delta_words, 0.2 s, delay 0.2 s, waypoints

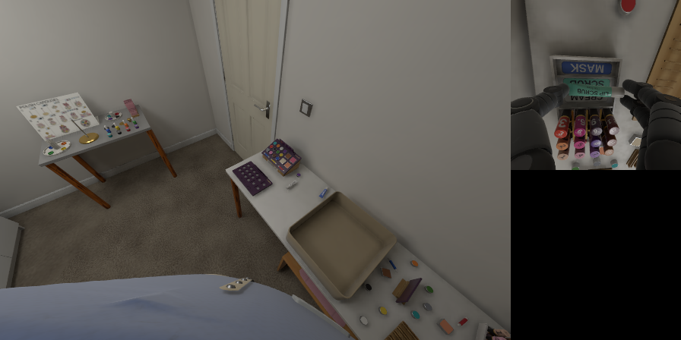R 966 900 -187, -9 99 -8, -76 -12 -64, 92, tips 0 -58 176, 15 55 178, -15 56 178. Base. Camera 968, -1 76 65, 100 1 0

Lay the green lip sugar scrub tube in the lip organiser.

R down 14 tipaway 0 close 14t500505500i500496500m500495500 B500500500
